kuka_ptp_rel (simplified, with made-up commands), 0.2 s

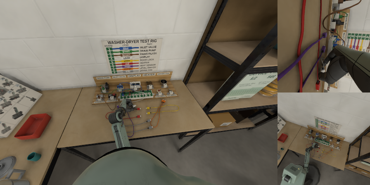R joints -5 0 121 -37 -69 -30, 590 -113 836, 18 -79 -59, 98 21 2, 14, tips 19 33 149, 21 79 150, 8 52 90, -13 49 80. Torso joints 535. Base. Head -17 46. Camera 107 -24 1516, 67 -20 -72, -29 -96 0

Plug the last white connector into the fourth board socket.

GRIP(10.6)
SET_thumb({thumb_x 0.8, thumb_y 3.1, thumb_z 0.0})
SET_index({index_x 0.1, index_y -1.2, index_z 0.0})
